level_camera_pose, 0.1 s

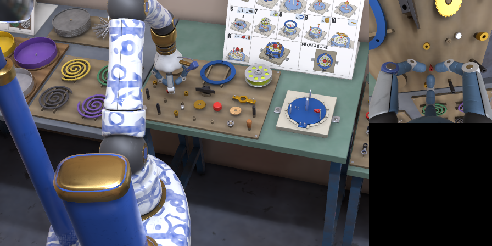R -171 1289 1428, 0 100 1, -86 0 -52, 21, tips 0 -18 132, 16 10 133, -16 9 132. Base. Camera 1317, -7 71 70, 99 10 0
R457822607500600501414500448021t500500500i500500500m500500500 B500500500

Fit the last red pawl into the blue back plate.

R454825608500600501419501441021i500499500m501500500
